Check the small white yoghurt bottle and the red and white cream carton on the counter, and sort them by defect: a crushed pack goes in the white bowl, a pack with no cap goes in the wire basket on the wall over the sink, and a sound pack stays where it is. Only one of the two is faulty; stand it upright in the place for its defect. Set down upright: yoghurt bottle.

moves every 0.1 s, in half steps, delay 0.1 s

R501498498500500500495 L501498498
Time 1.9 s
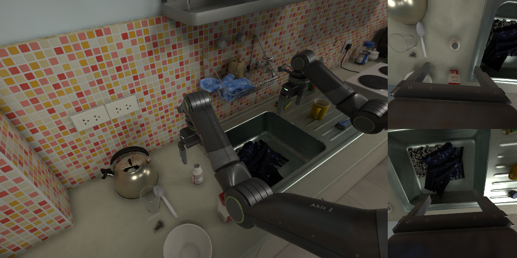C540 R598637434500600500585500552110e641609381 L498637372500600500585500553110e526609310

R492494494501496504500 L492490492503498503500
R476488485504492507491 L475478483508494508500
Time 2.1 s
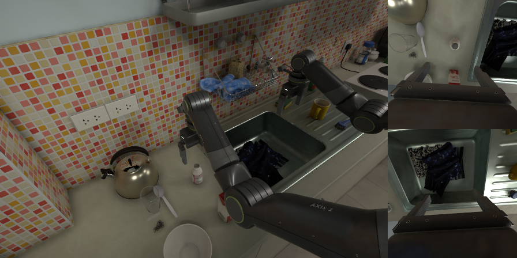C540 R597637434499600500584501553110e641609380 L497637372499600501585500553110e526609309

R459480475505486511500 L456466472512490514500
R443472469506480517494 L441452463514486517500
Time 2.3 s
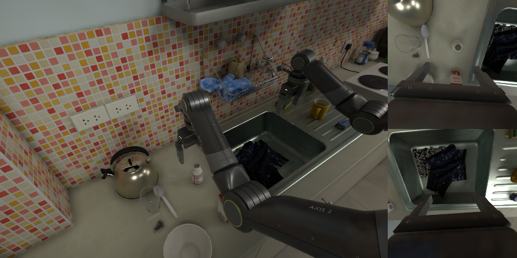C540 R592635432495600502582503558101e639610379 L492633370494600505583502556110e523610306

R432468465509476520500 L433442455517484519500
R425466461509474520496 L432434451519482520500
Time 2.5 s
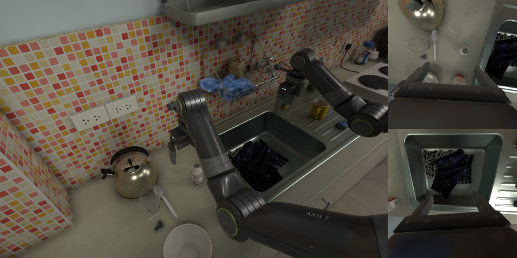C540 R583631427485599505574508567092e636610377 L483625364484598513578504563110e518610301

R425464461509472520500 L433432446520482522500
R426464460510472522495 L433432446518482522500
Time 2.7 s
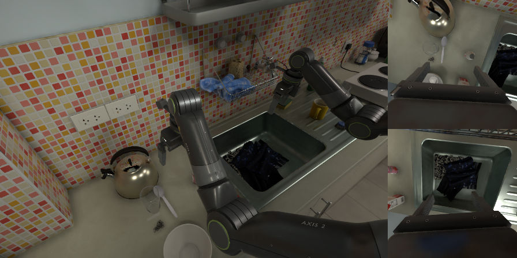C540 R576628424479598506567510573092e632610374 L477619359477596517574505567110e512609294

R428464458508474523500 L434432448518482522500
R428464458508474523496 L436430448518482522500
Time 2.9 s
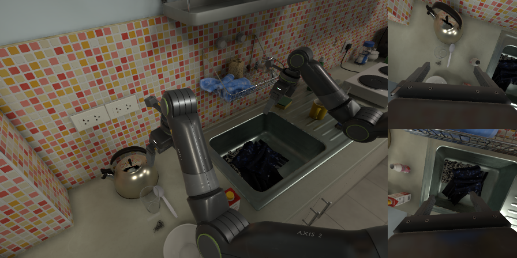C540 R567624420470595507558513580087e628610372 L469612354468592522568506573110e506607288

R428462460510472522500 L437428445517482520500
R428462458510472522495 L437428445517482520500
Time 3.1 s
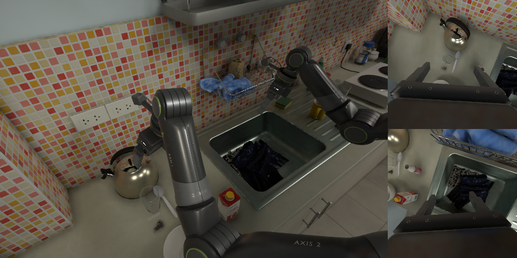C540 R559620415461592506548514586083e625610369 L461604348459588526563506578110e501603281

R427462456510474522500 L437428443515482519500
R429462456510474522496 L439428443514482517500
